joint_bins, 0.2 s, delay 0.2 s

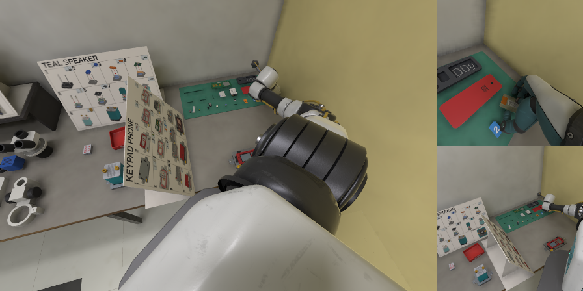R joints -4 54 61 23 -59 103, 294 -740 10, 25 2 -97, -29 -95 -10, 26, tips 16 19 107, 16 75 108, 6 43 75, -10 40 66, -21 39 60. Torso joints 448. Base. Head -50 60. Camera 33 -58 684, 32 -38 -87, -76 -64 0

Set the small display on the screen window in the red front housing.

132 127 123 132 128 122 67 128 128 128 128 128 128 128 128 128 128 128 128 128 128 128 128 128 128 128 128 128
